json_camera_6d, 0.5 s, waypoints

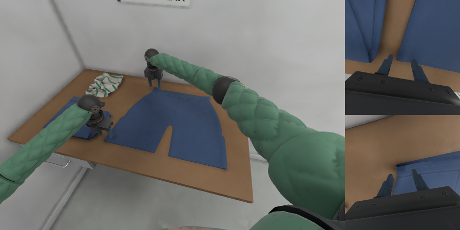R -118 -199 1062, 0 67 75, 97 17 -15, 50. L -342 97 800, -1 67 75, 97 18 -15, 50. Base. Head -10 48. Camera 1511, 0 -66 -75
{"right": {"position": [-0.118, -0.199, 1.062], "rotation": [0.227, -0.726, 0.649, 0.974, 0.171, -0.150], "gripper": 0.050}, "left": {"position": [-0.342, 0.097, 0.800], "rotation": [0.234, -0.724, 0.649, 0.972, 0.179, -0.151], "gripper": 0.050}, "base": [0.000, 0.000, 0.000], "head": [-0.175, 0.836]}

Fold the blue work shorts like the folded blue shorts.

{"right": {"position": [-0.116, -0.200, 1.073], "rotation": [0.244, -0.728, 0.641, 0.970, 0.183, -0.161], "gripper": 0.050}, "left": {"position": [-0.332, 0.093, 0.811], "rotation": [0.251, -0.726, 0.640, 0.968, 0.192, -0.162], "gripper": 0.050}, "base": [0.000, 0.000, 0.000], "head": [-0.174, 0.836]}
